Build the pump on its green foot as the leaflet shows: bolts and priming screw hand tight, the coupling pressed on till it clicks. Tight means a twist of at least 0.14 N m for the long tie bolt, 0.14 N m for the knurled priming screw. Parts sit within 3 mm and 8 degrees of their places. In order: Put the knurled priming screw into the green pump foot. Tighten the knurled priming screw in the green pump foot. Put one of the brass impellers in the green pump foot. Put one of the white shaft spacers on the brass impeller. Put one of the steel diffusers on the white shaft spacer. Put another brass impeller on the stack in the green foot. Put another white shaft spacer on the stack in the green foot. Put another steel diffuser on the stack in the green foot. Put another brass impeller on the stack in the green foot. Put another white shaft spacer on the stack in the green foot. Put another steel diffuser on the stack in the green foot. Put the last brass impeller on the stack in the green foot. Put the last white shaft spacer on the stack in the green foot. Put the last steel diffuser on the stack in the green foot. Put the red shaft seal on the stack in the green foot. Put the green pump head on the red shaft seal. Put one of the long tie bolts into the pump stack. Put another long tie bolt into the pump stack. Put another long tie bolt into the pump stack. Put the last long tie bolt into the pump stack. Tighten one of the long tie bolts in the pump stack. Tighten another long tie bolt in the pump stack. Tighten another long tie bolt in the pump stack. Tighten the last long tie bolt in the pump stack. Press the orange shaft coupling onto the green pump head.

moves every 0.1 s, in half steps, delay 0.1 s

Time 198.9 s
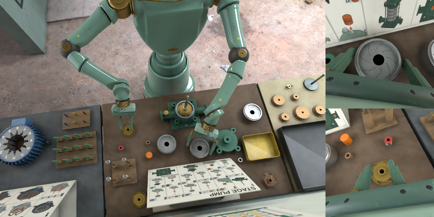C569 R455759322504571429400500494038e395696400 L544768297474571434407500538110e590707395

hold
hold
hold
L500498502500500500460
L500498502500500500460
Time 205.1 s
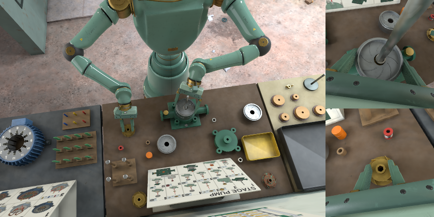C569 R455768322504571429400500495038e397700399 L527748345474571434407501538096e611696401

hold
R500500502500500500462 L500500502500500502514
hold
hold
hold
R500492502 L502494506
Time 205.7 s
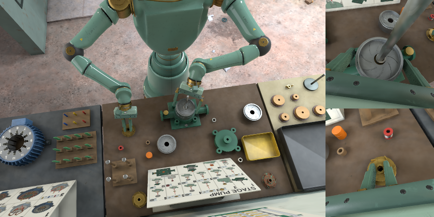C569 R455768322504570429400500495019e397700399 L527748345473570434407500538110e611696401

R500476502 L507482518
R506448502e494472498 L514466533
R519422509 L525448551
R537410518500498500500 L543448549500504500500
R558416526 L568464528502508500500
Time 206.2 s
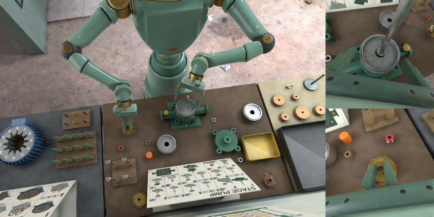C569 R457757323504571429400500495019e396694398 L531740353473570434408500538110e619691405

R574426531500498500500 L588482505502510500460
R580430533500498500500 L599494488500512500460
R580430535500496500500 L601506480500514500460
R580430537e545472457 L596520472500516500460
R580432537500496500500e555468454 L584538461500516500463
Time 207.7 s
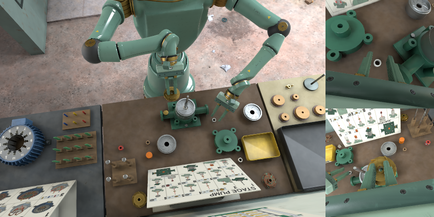C569 R514706349509571430401499487019e438665375 L568759336457570443421500561033e633691419

hold
hold
hold
hold
R512500497
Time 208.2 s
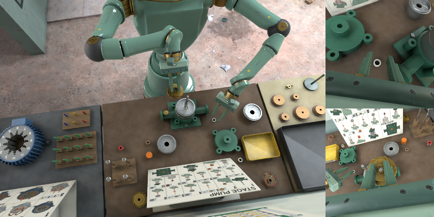C569 R516704350509571430401500486019e439665375 L568759336457570443421500561033e633691419

R526502492
R543504487500502500500
R551504485
R547504487
R537502490498500498500
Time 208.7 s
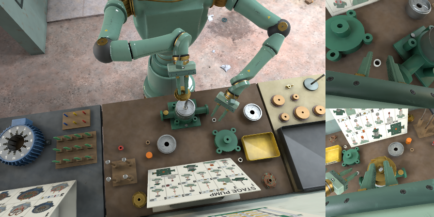C569 R526706346508571430401499488019e449666374 L568759336457570443421500561033e633691419

R526500494
R516500497
R506504500500500500500
R502510500
R500514502
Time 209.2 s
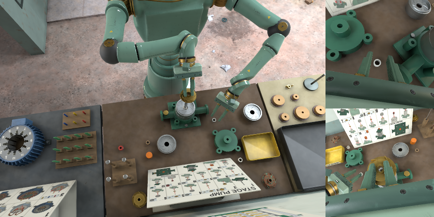C569 R530707345509571430401500488019e453667373 L568759336457570443421500561033e633691419

R500516502
R500510502
hold
hold
R498512502
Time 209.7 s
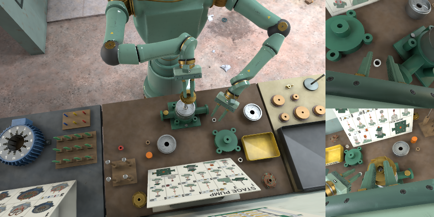C569 R530710345509571430401500488019e453669373 L568759336457570443421500561033e633691419

R498526502
R500546500
R500558502
R500558502
R498550502
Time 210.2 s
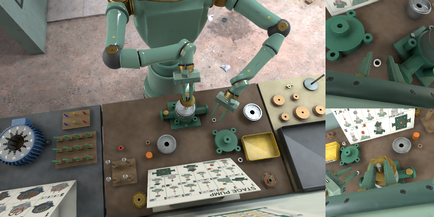C569 R530722345508571430401500488019e454676372 L568759336457570444421500561033e633691419

R498540502
R500532502
R500520502
R500514502
hold
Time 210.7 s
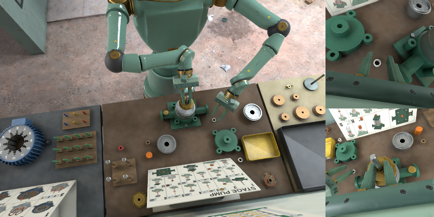C569 R530729345509571430401500488019e454681372 L568759336457570443421500561033e633691419

hold
hold
hold
R500512502 L498512500
R500526502 L496526500
R500536502 L496536500502500500500
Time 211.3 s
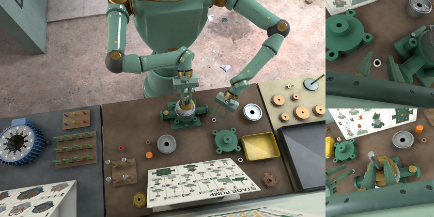C569 R530732345508570430401500488019e454683372 L567762335457570444421500561033e632693418

R500536502 L498534500
R500532502 L500530500
R500526502 L502524502
R500516502 L500516502
R500510502 L500508502
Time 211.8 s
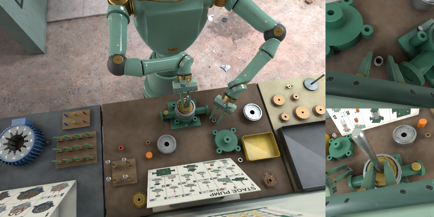C569 R530740345508570430401500488019e454688372 L567769335457571444421500561033e631697417

hold
L500500500
R500500502500500500515 L500500500500500500467
hold
hold
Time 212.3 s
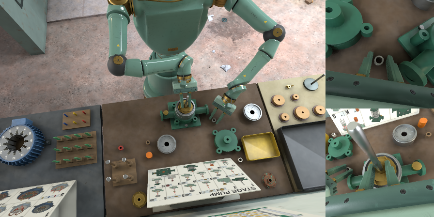C569 R530741345508570429401500488034e455688373 L567770335457571444421500561020e630697417

hold
R498498502 L500496502
R497490512 L500482502
R496480526 L498462500
R486468539500498500500 L492434504500496500500
R470462540500496500540 L483412509500492500500
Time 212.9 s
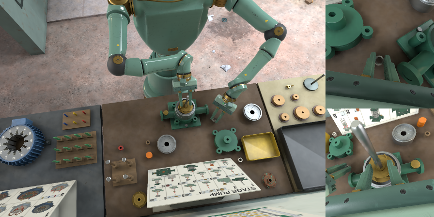C569 R530738349509570430401500488034e454686372 L567764335457571444420500561019e632693418

R445472515500490500540 L469402514500484500500
R421490487502486500540 L457404517500478500500
R406500468502484500536 L449406519500474500500
R401504462500482500500 L447408521500474500500
R407508456498480502500 L447408521500474500500
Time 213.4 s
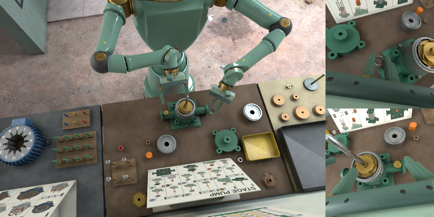C569 R512734348517571431403501477110e427685376 L558740340468571437411500546019e632686417

R416516445500478502500 L447408521500472500500
R442530430500476500500 L447408521500472498500
R467542418500476500500 L449410523500474498500
R499552414500478502500 L453414521500474500500
R521554415500478500500 L457424519502476500500e446422469
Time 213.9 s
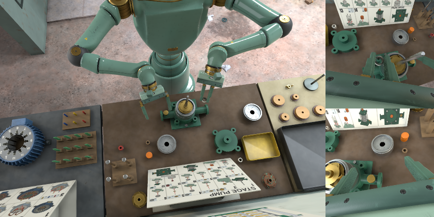C569 R496741330530571436409500458110e411689384 L545716346483570431403500523019e621671407

R533556416500480500500 L469444514502482500500
R535554416498482500500 L479464509500490500500
R535554424500482500500 L490482505500496500500
R534548432500484500500
R525534450500488500500
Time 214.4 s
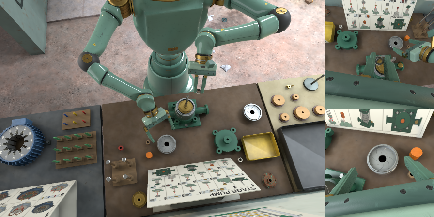C569 R504756309541571442418500443110e426693378 L539706348491571430401500512019e614662404

R516520469498492500500
R509508485
hold
hold
hold
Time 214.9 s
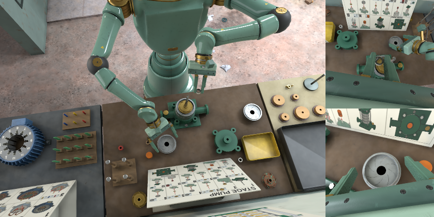C569 R507760303543570444421500439110e430694377 L539706348491571430401500512019e614662404

hold
L490500499
L478502495
L465504490
L459506489
L461506490
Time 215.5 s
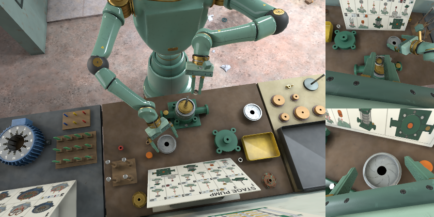C569 R507760303543570444421500439110e430695377 L534707346491571430401500512019e608662400

L467504492
L480500495
L488500497
L494504498
L498510500
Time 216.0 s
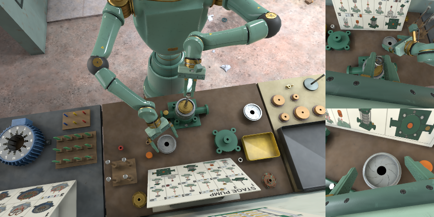C569 R507760303543570444421500439110e430694377 L527708345491571430401500512019e603662398

L500516502
L500518502
L500512502
L500504502
hold
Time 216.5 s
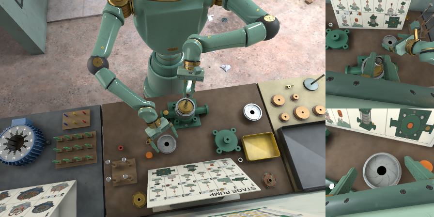C569 R507760303543570444421500439110e430695377 L527711345491571430401500513019e603664397

hold
L500514500
L500530500
L500548502
L500554502
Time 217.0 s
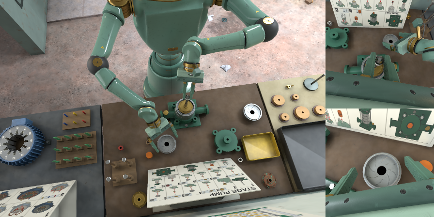C569 R507760303543570444421500439110e430694377 L527717345491571430401500512019e603668396

L500556502
R500500500 L500548502
R500510500502500500500 L500540502
R502520502 L500536502
R502526502 L500536502
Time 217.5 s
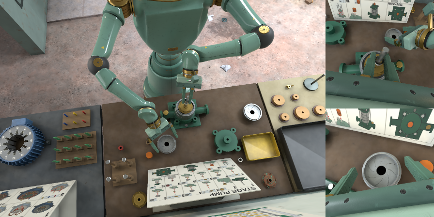C569 R508762303543571444421500439110e431695377 L527729345491571430401500512019e603676395

R502528502 L500536502
R500526502 L500532502
R500520500 L500526502
R500512500 L500516502
R500508502 L500510502
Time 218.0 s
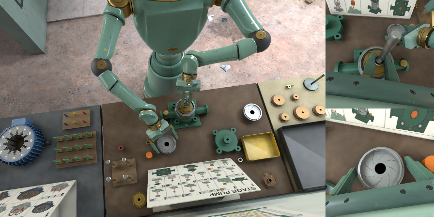C569 R508768303543571444421500439110e433699377 L527737345491571430401500512019e602681395

hold
hold
R500498500500500500460 L500500500500500500515
R500498500500500500460
R500498500498500500460
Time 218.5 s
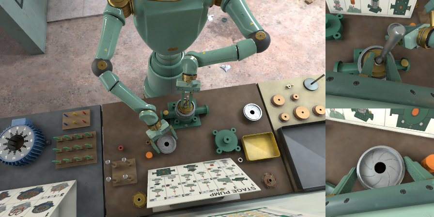C569 R508769303543571444421500439097e433699377 L527738345491571430401500512034e602682395

R500498502500500500490
R500494502500500500490 L500496504
R500480500500500500490 L501488516
R500458500 L506476532
R502424504 L523460551502498500500
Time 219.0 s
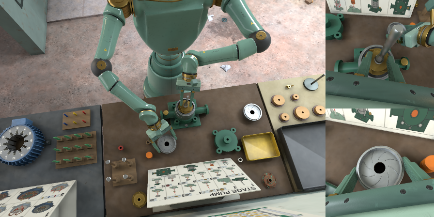C569 R508765303543571445421500439098e432697377 L528736347491571430401500513034e603680395

R502396508 L546454561506494500500
R505382510 L575460553510488499500
R507382512 L599474540512484497500
R509384513 L612480531514484499500
R509382515498500498500 L616482529516484499500
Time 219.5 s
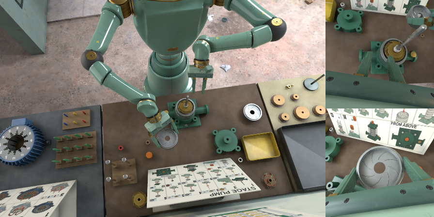C569 R509738305543571445421500439098e427682377 L548727359498576435400500503034e620672406

R511380515 L616480529516482499500
R511384519 L612480529514482501500
R516390531 L614480529514482501500
R527402548 L614482531516482501500
R540426570 L614480531516482501500
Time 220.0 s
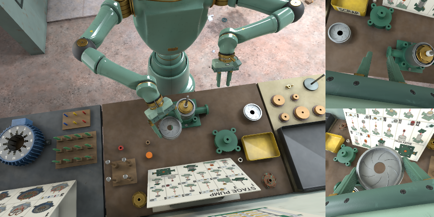C569 R513710312543571444421500439098e425667379 L578722366506584446401500488034e639670428

R550452587e514454505 L614480529514484501500
R554478597e518460503 L616480529514484501500
R554492601e524466499 L614482529514482503500
R552502597e530476498 L612482529514482503500e515506545
R548500587500498498500e534476498 L612480529514482503500e514510569
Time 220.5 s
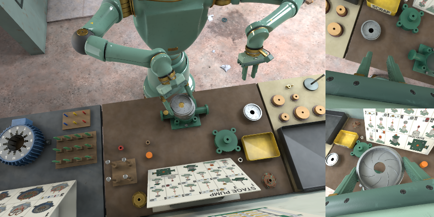C569 R526705336543571444421500439098e430658379 L607717373512590459404500473034e648672451

R536502566 L608482529512484505500
R523498543 L598482526510486503500
R509500521 L571486518508490501500
L543492511506494502500
L520496507504496500500
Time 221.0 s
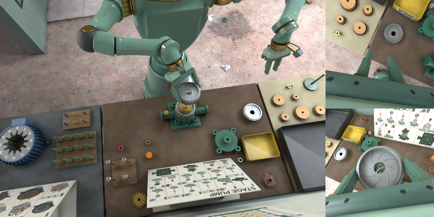C569 R531705346544571444421500438098e435655379 L628714378512594467407499464034e650675462

R500496502
hold
hold
R498512500
R498530500
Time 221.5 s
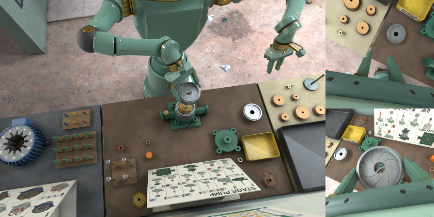C569 R531706346544571444421500438098e435656379 L629714378513594468407500463034e650675462

R498546502
R498554502
R498564504
R498572502
R500574502
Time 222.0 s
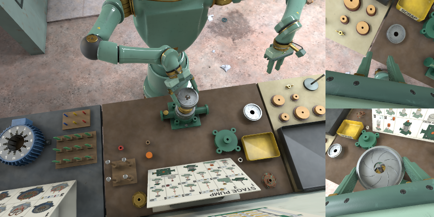C569 R531722345544571444421500438098e436666376 L629714378513594468407500463034e650675462

R500572502
R498560504
R498546504
R498530502 L500498502
R498518502
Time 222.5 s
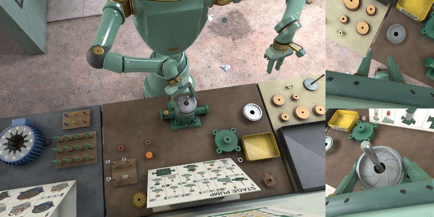C569 R531737346544570444421500438098e437677374 L629714378513594468407500463034e650675462

hold
R500498502500500500500
hold
hold
R498498500
hold
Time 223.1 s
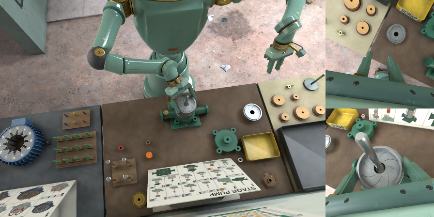C569 R531739346544571444421500438098e437677374 L629714378513594468407500463034e650675462

R498504500
R498510500
R498512502
R498512502
hold
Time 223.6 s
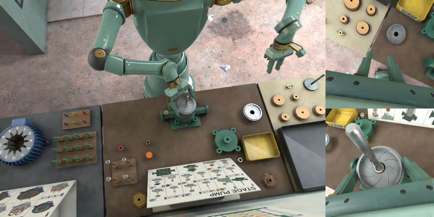C569 R531741346544571445421501438098e437680374 L629714378513594468407500463034e650675462

hold
hold
R500502500500500500512
hold
hold
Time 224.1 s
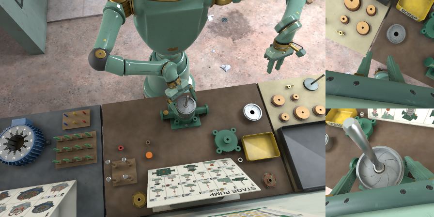C569 R531742345544571444421500438110e437680374 L629714378513594468407500463034e650675462

hold
R494492506
R487482517
R476464530
R463446544502502500500
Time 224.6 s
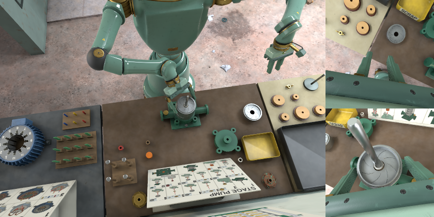C569 R528738348544571444421500438110e434677374 L629714378513594468407500463034e650675462

R444438542506506504460
R429442524515512511460
R418450505521518515460
R418456495525520516486
R417460491525522516500
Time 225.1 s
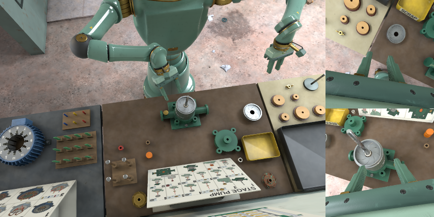C569 R510724353531581450415500448060e422662381 L629714378513594468407500463034e650675462

R417460491527522516500
R419462493527522514500
R427464493525520512500
R441470494521516509500
R460478496516512507500
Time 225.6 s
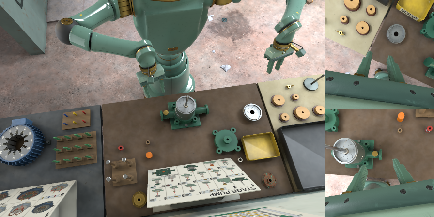C569 R491715351515592464407500463060e413654389 L629714378513594468407500463034e650675462

R476488498
hold
hold
hold
B501500498
B502501493
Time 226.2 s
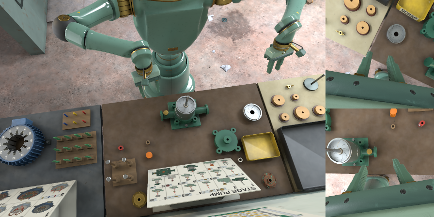C569 R488714351512594468406500466060e412653390 L629714378513594468407500463034e650675461

R498498500 B504503485
B506505477
B509507469
B511509462
B513510454
